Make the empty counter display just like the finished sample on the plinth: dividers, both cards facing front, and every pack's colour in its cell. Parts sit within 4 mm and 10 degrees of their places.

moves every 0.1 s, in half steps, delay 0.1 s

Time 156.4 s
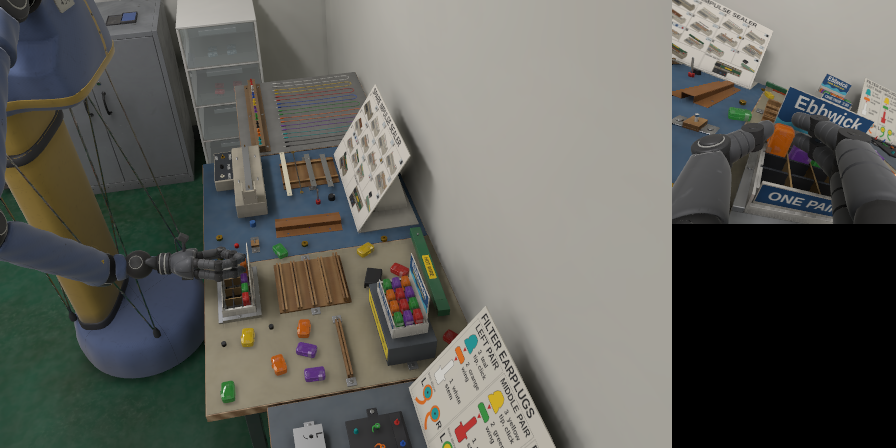C542 R424777524599509509512468406023t500476677i515519678m485523679e314681460

Rt500501500m500499500
R499496501t500499499i500501500m500502500
Rt500497499i500502500m500503500
Rt500496500i500504500m500504500
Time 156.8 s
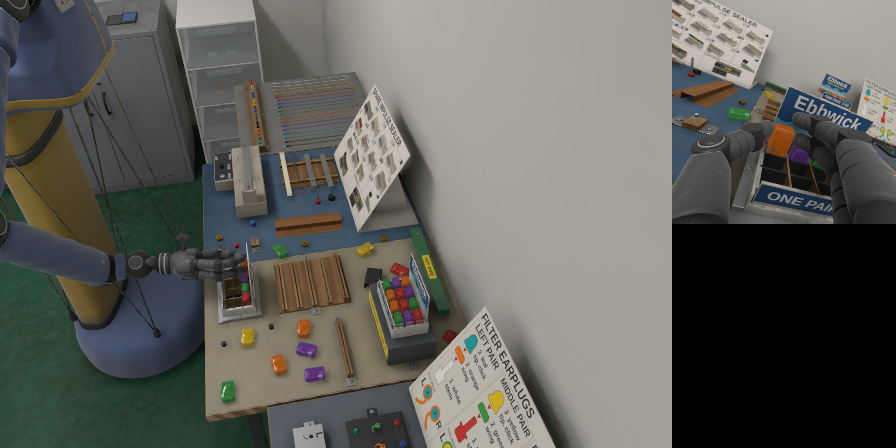C542 R424777524599509509512468406025t500475677i515520678m485524679e314681460

Rt500495500i500507500m500505500
Rt500497500i500507500
Rm500502499
Rm500500499
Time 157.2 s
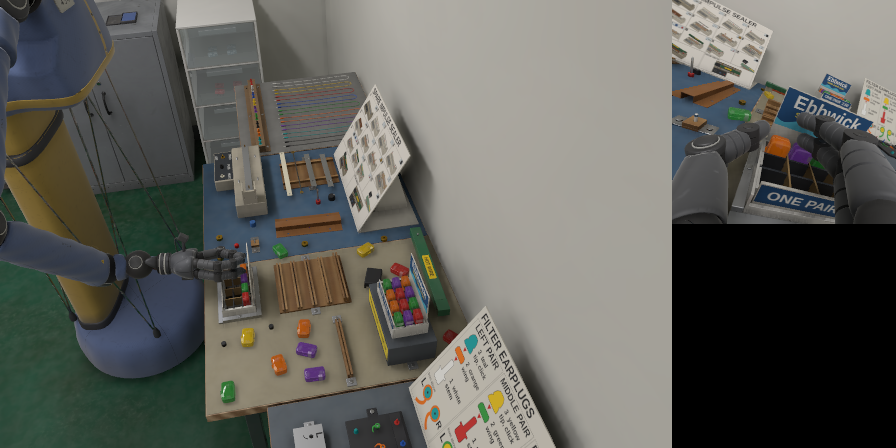C542 R424777524599509509512468406035t500470677i515526678m485529679e314681460

hold
hold
R497494503
R494486500
R489474494
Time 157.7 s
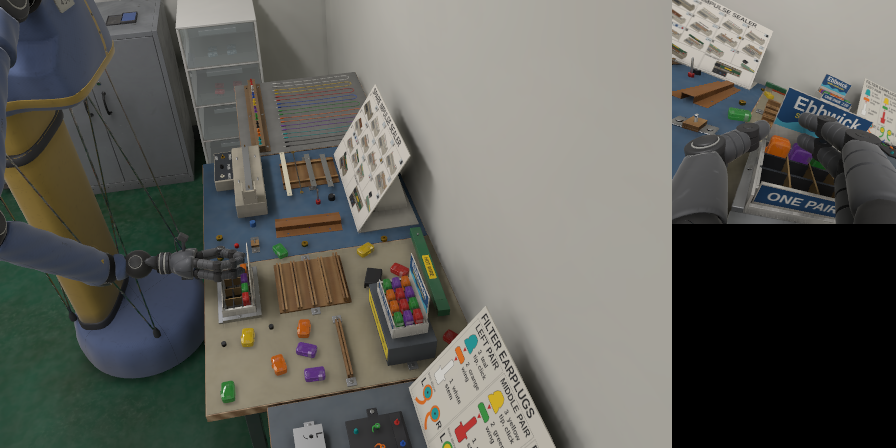C542 R423776524599509509512468406036t500470676i515528678m485529678e313681460

R487462485500498500500
R486446470496496501500
R491440454487492504500
R498446442476484509500
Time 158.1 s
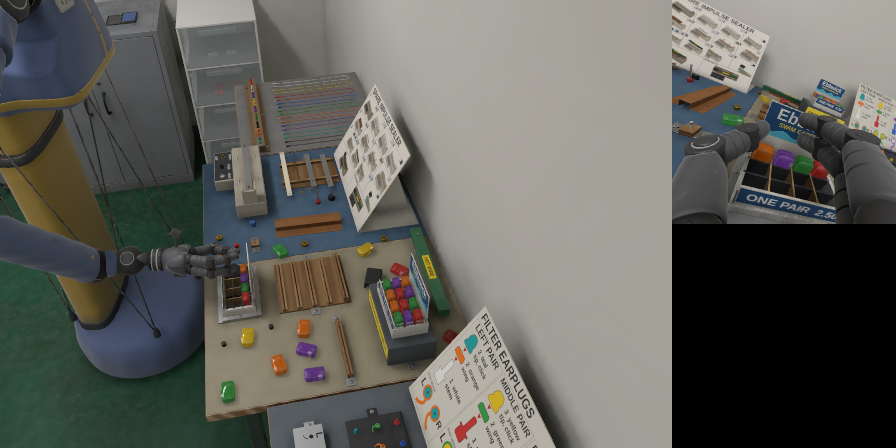C542 R421769520599510510513467407036t500470676i515528678m485529678e311672456

R507456434465474513500
R512468433457466515500
R517478433450460516500
R521486432447456516500
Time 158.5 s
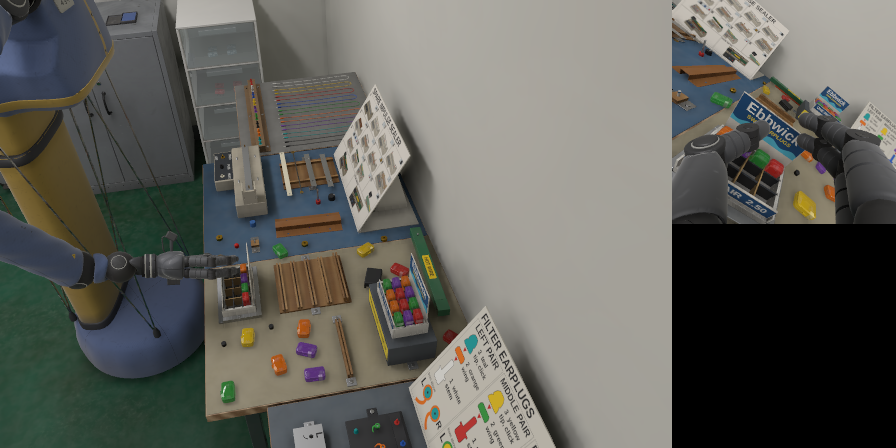C542 R423760505594524525535443425036t500470676i515528678m485529678e307646447

R526492428448452515500
R530496426449450512500
R533498424447450510500
R536502424447448508500
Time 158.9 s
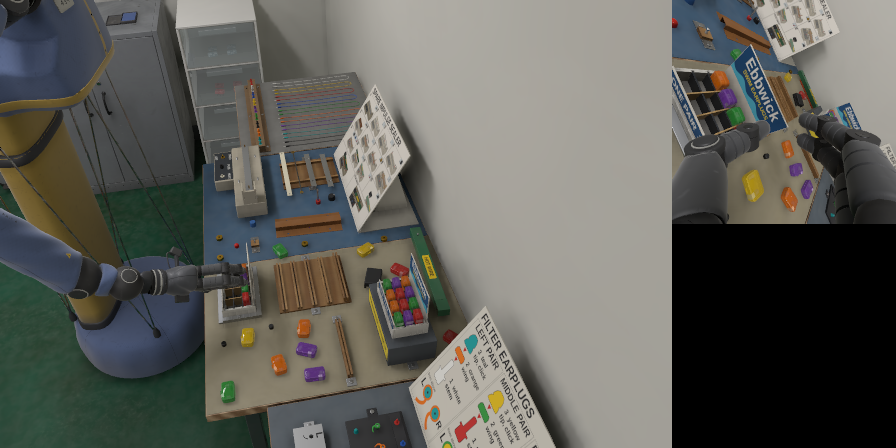C542 R429760490579545542559425469036t500470676i515528678m485529678e303628443

R540506425447448505500
R544510424446448503500
R547512427446446503500
R548512431446446503500
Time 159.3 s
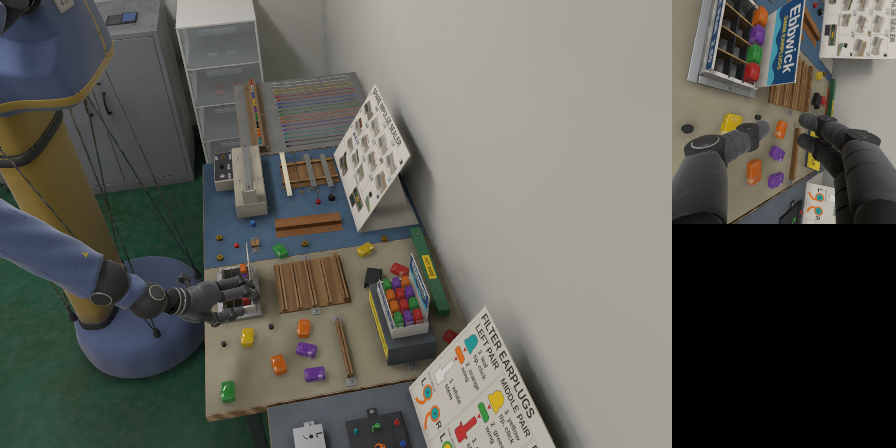C542 R438763473560565547561425525036t500470676i515528678m485529678e305626443

R550514436446446503500e572538513
R549516441446444503500e587538518
R554518440443438503500e608542523
R556520446446436506500
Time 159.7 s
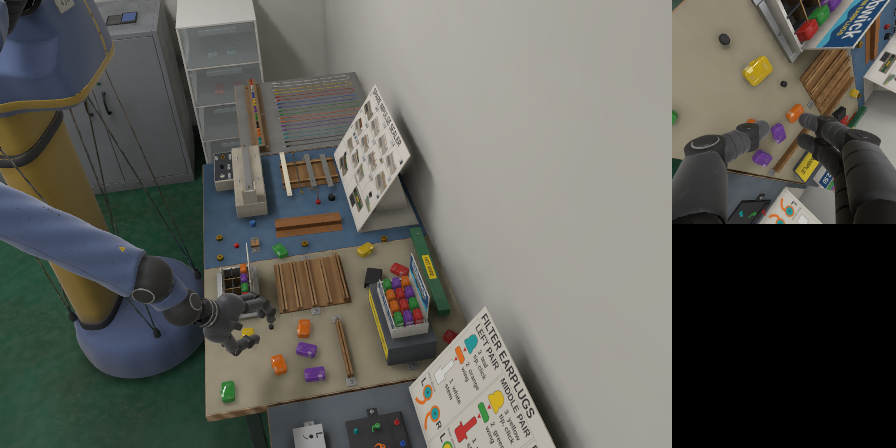C542 R448767458542582540541444572036t500470676i515528678m485529678e318632445

R553520457450440508500
R550520463451440509500
R550518468454440512500
R553518476458440514500
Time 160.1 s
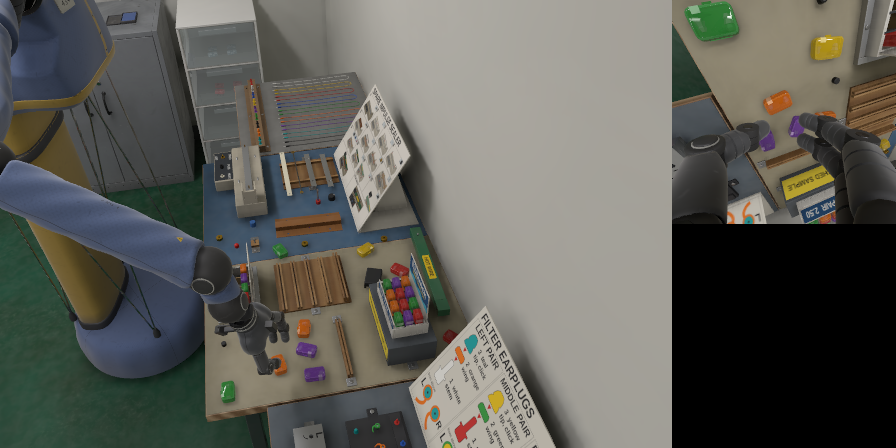C542 R458773447523595523502476597036t500470676i515528678m485529678e340639452

R555518483464444514500
R551516491471454513500
R543512496478468509500
R527506500486482505500
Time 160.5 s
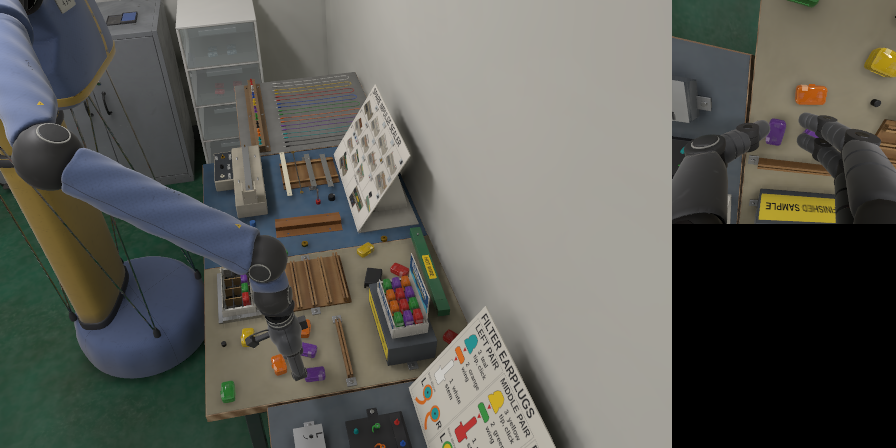C542 R469778443508599508466496594036t500470676i515528678m485529678e365642463

R513502502491492502500
R504500504
hold
hold
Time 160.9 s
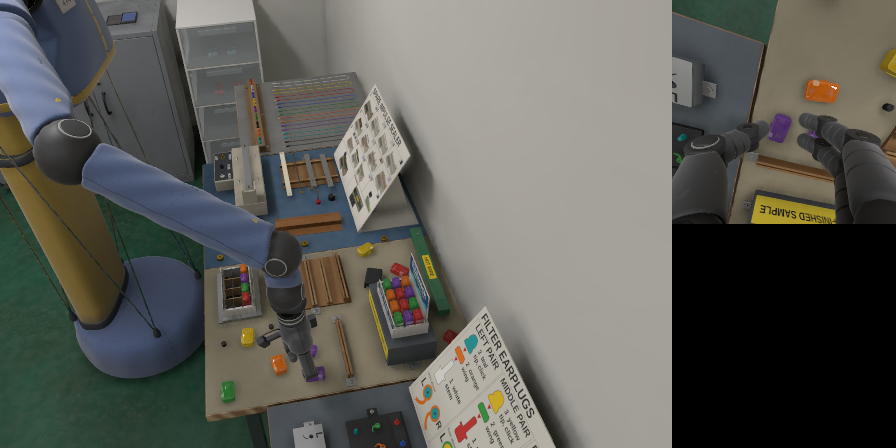C542 R472779443506600503460499592036t500470676i515528678m485529678e372643468

R497508503500498500500
R496522501
R496532501499498499500
R499534501
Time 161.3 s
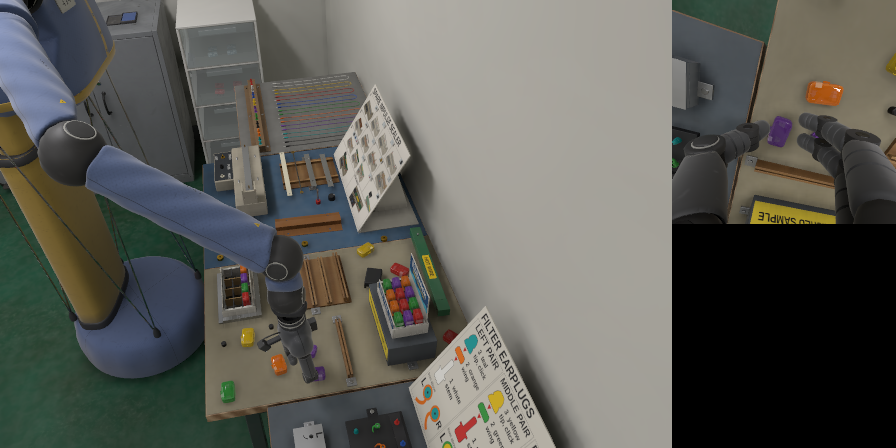C542 R472783443506600503459499591036t500470676i515528678m485529678e373644469

R497526503e524522524
R497516503
hold
R497498503
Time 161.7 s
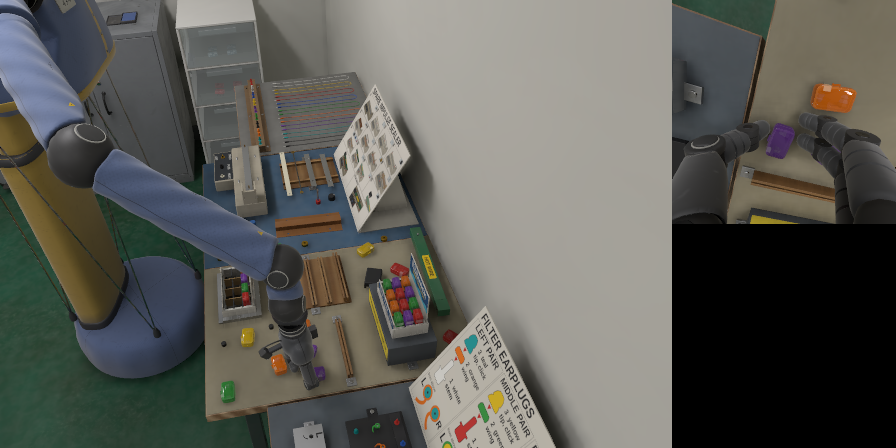C542 R472789442506600503459500591036t500470676i515528678m485529678e375647471

hold
hold
R497496503t500505500i500496500m500496500
hold
Rm500496500
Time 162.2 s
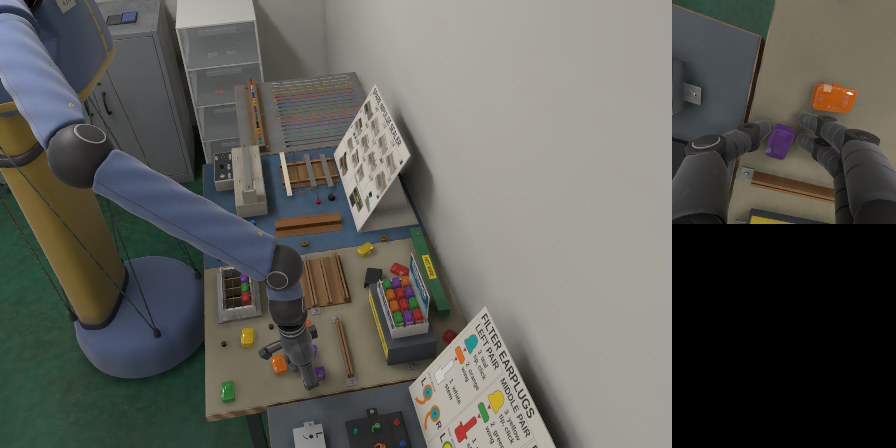C542 R472789442507600503459500591032t500472676i515527678m485527678e375647471

Rt500504500i500496500m500496500
Rt500502500i500499500m500499500
Rt500510497i500494498m500493498
Rt500516494i500489497m500488496
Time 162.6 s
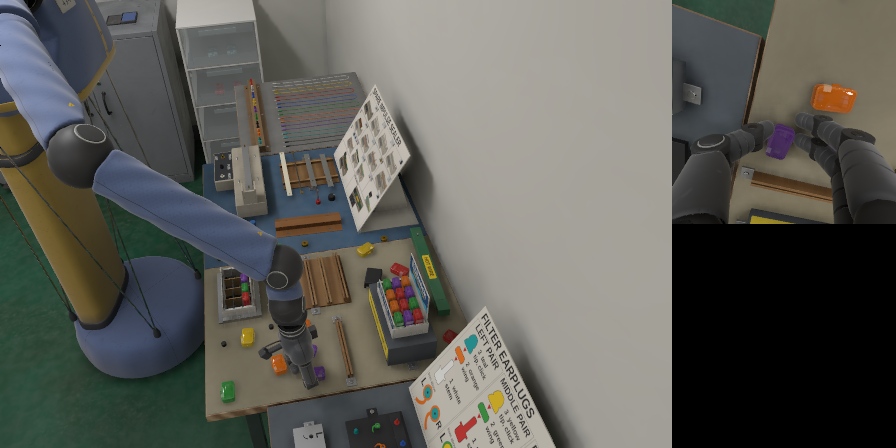C542 R472789442507600503459500591025t500476676i515523678m485524678e375647471

Ri500490497m500487496
R497494503t500511496m500486496
R497492503t500508498i500499500m500488497
R494484505502506496500t500505498i500502501m500489497
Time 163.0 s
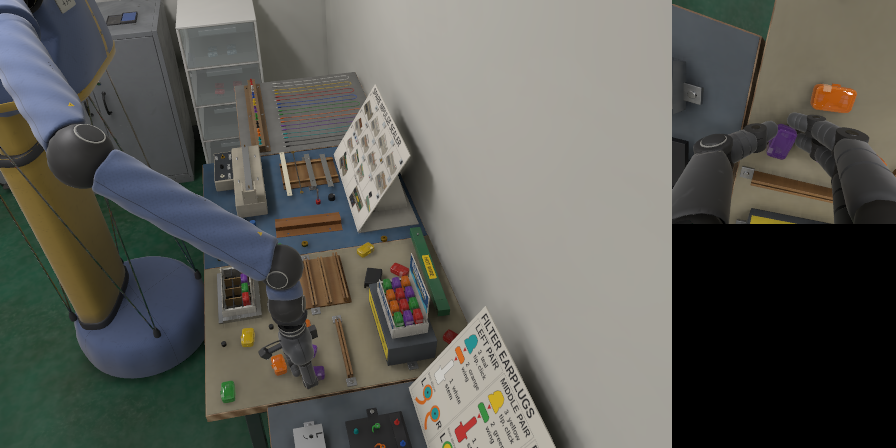C542 R472789442507600503459500591016t500481675i515513674m485526678e375647471

R491474508502514493500t500504499i500503501m500490497
R483462511506528489500t500502500i500504502m500492498
R478450517511544482500t500501500i500504502m500493498
R469444523514556477500i500504501
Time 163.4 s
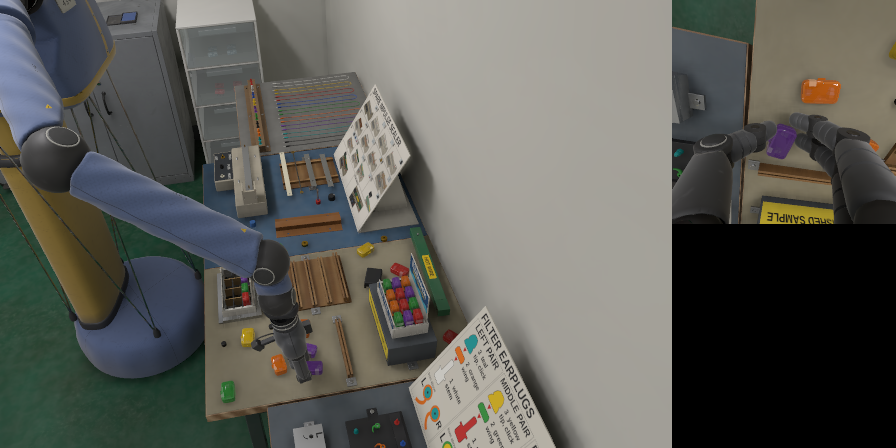C542 R470783444514599504474500597019t500479676i515517676m485525678e366644465

R463444531518564475500t500501500i500503501m500495499
R459448538524568473500t500501500i500503501
R454454542528566472500
R451460545531564472500m500496499
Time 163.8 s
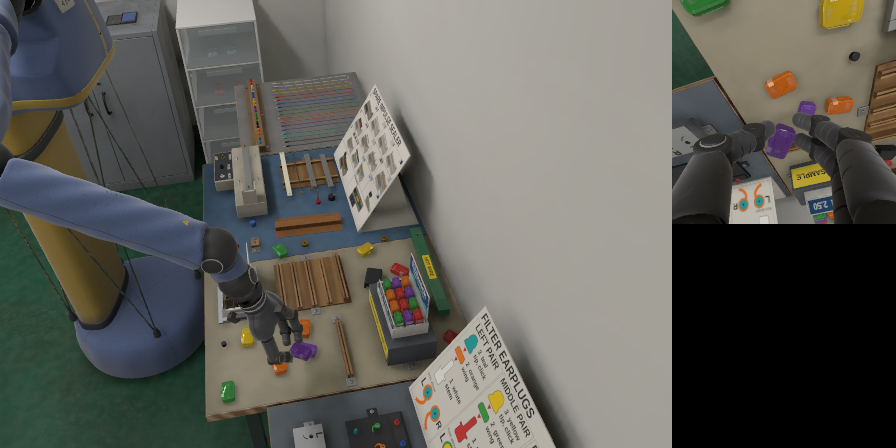C542 R463772451535594505522487597022t500477677i515520678m485525678e340639451

R448466547535564473500t500501499i500501500m500497499
R444474548539562472500i500501500
R443478550542560472500i500501500
R441482551547556471500t500503499i500499500m500496499
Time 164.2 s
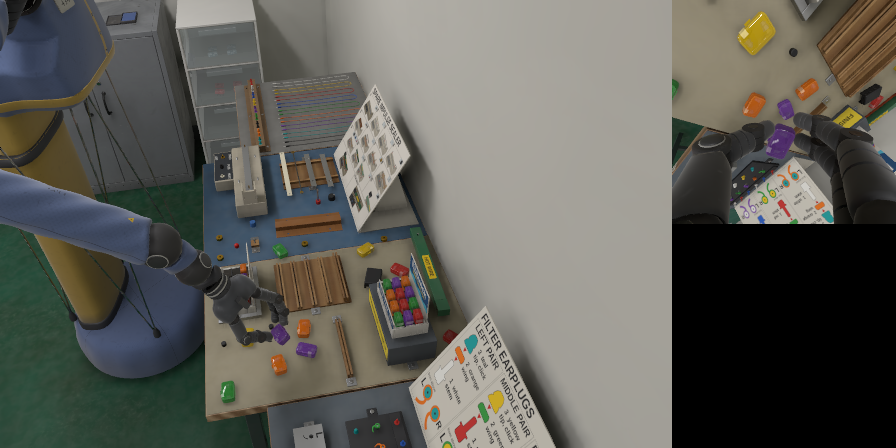C542 R454766459553585506555461574024t500477677i515521678m485524678e317631445

R441486551549554471500t500505498i500498499m500494498
R440490553554552473500t500506498i500497499
R441494554555548474500
R442498555556546473500m500493498
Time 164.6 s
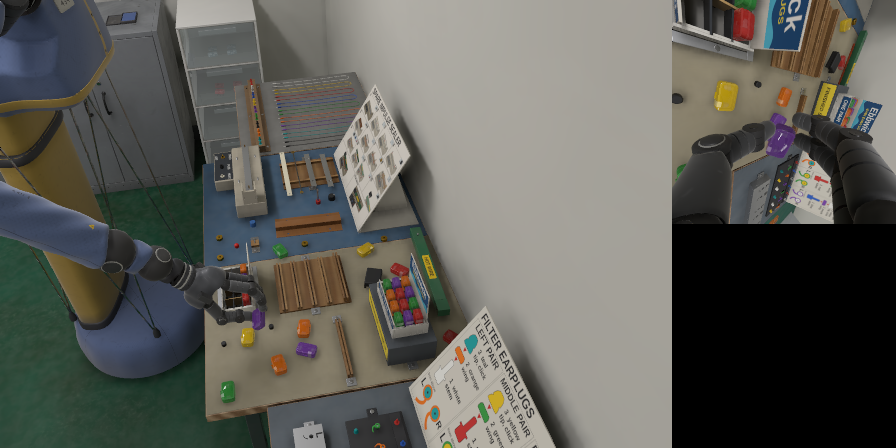C542 R440762472573568508566427520022t500478676i515520677m485524678e305624443

R444500554559542473500
R445504553562538473500i500499500
R448508556564536472500
R451514556564534472500e528570510
